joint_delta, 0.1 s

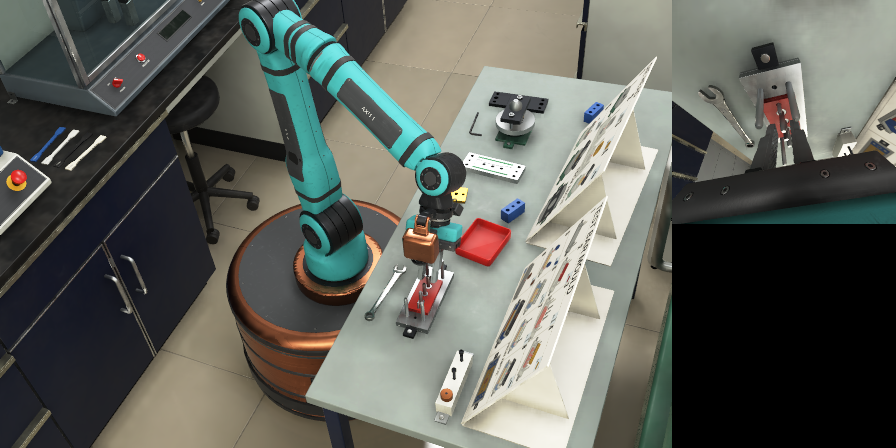R joints 8 -14 127 -30 58 80, 513 -159 58, 13 -45 -88, 96 28 0, 19. Camera 1250 -1071 1370, -53 49 -69, 75 64 -13

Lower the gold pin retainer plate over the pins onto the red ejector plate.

R488472487517519441540
